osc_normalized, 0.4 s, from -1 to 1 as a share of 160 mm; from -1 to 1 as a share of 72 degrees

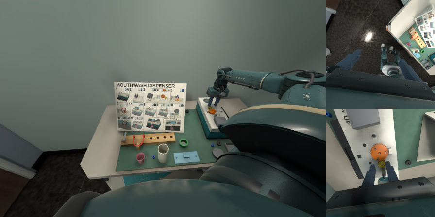R 362 -631 161, -1 0 -100, 54 84 0, 30. L 393 278 620, 0 0 -100, 0 -100 0, 110. Base. Head -35 42. Camera 98 -48 620, 61 -43 -67, -57 -82 0

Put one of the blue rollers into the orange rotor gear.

[-0.486, -0.058, 0.129, 0.001, 0.003, 0.098, 0.46, 0.000, 0.000, 0.000, 0.000, 0.000, 0.000, -1.00, 0.000, 0.000, 0.000, 0.000, 0.000]
